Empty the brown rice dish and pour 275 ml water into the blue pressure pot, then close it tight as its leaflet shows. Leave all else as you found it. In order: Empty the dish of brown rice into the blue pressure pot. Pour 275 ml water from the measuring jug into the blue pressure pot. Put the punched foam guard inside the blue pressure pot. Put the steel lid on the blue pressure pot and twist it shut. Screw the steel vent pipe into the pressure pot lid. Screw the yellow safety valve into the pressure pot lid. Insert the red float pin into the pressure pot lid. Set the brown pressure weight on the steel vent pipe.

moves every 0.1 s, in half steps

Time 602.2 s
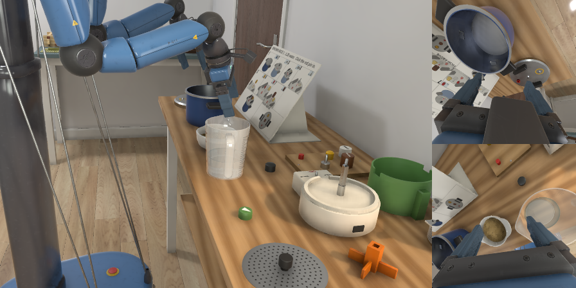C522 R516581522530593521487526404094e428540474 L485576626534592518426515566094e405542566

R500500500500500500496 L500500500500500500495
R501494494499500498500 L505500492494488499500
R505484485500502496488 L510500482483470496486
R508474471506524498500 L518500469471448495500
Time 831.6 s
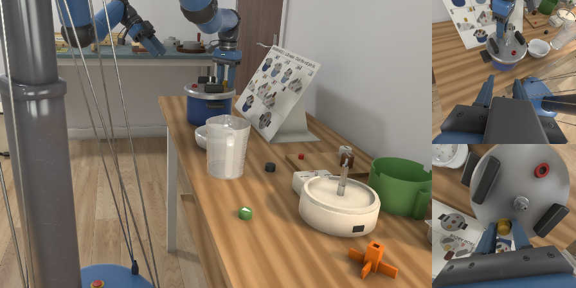C522 R513588612500600500414500551034e489515537 L451565628569567472462500407042e396540567

R500498500499404498500
R499500498500440500500
hold
R500500500500498500500
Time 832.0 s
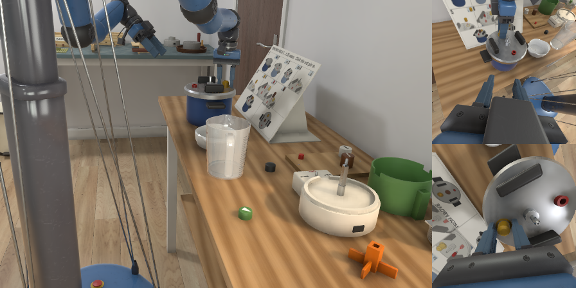C522 R513588612500600500400500508034e489515537 L451565628569567472462500407042e396540567

R500498500500500500466
hold
hold
hold
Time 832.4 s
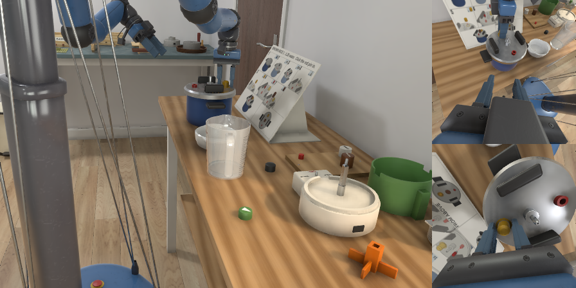C522 R513588612500600500400500507034e489515537 L451565628569567472462500407042e396540567

hold
R500500500
R500500500500506500500
R500500500500540500500
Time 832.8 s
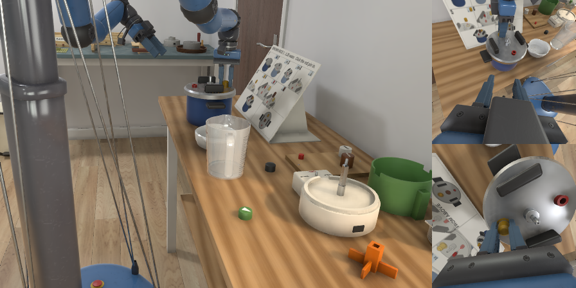C522 R513588612500600500400500509023e489515537 L451565628569567472462500407042e396540567

R500500500500576500500
R500500500500590500500
R500500500500592500500
R500500500500594500500
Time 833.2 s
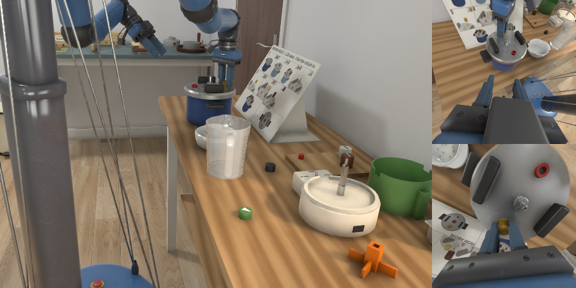C522 R513588612500600500425500566023e489515537 L451565628569567472462500407042e396540567

R500500500500596500500
R500500500500594500500
R500500500500594500500
R500500500502594499500
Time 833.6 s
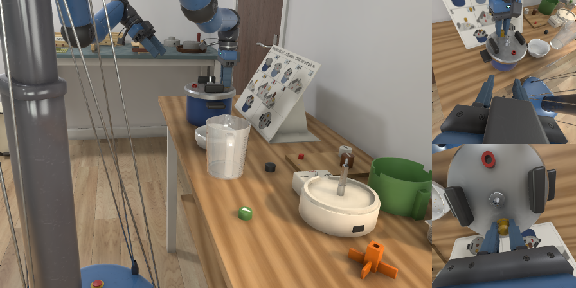C522 R513588612500600499488501599023e490514537 L451565628569567472462500407042e396540567

R500500500502594499500
R500500500500594500500
R500500500502596499500
R500500500502596499500
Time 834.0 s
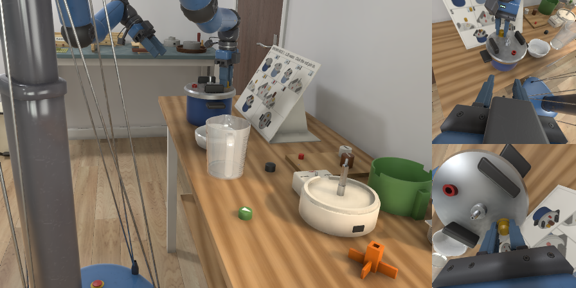C522 R513588612500600500555500583025e489514537 L451565628569567472462500407042e396540567

R499500498501590502500
R499500498501558502500
R499500498500522500500
hold
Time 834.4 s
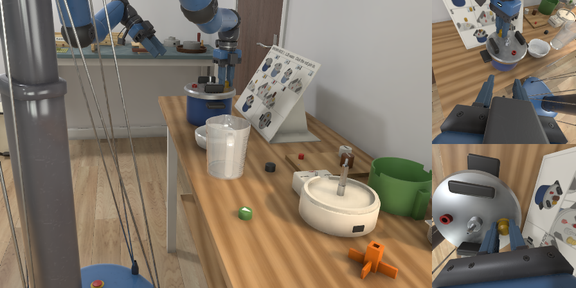C522 R513588612500600500585500553024e489515537 L452565628569567472462500407042e396540567

hold
hold
hold
hold
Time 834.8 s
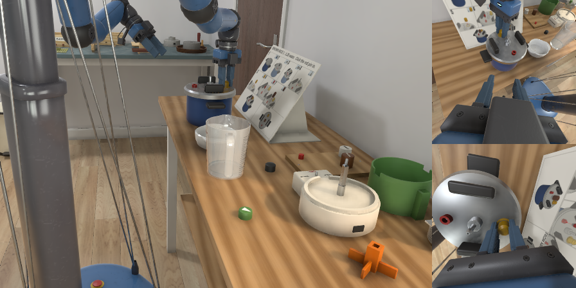C522 R513588612500600500585500553023e489514537 L452565628569567472462500407042e396540567

hold
hold
hold
hold
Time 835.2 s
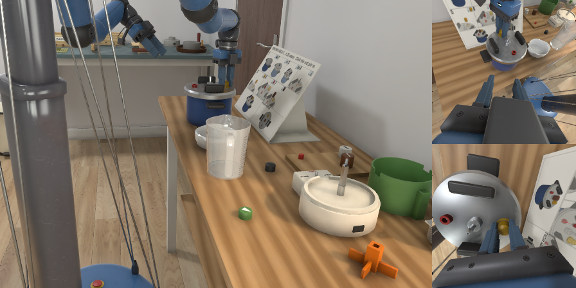C522 R513588612500600500585500553023e490514537 L452565628569567472462500407042e396540567

hold
hold
hold
hold
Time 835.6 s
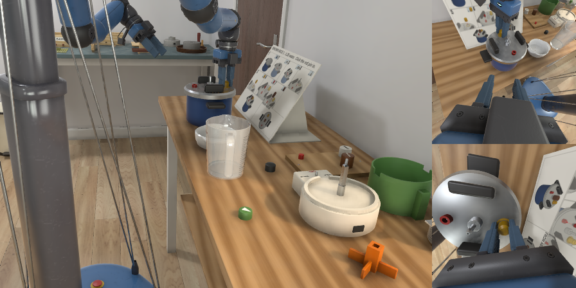C522 R513588612500600500585500553023e490514537 L452565628569567472462500407042e396540567

hold
hold
hold
hold
